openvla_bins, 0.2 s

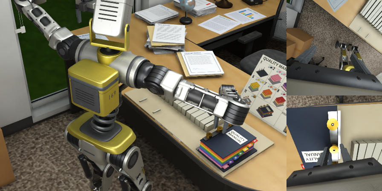R 357 152 1719, -2 81 59, -73 -42 54, 36. L -267 -355 1815, -2 81 59, 84 33 -42, 110. Base. Camera 1972, 2 -81 -59

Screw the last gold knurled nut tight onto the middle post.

128 128 128 129 111 115 0 128 128 128 128 128 128 255 128 128 128
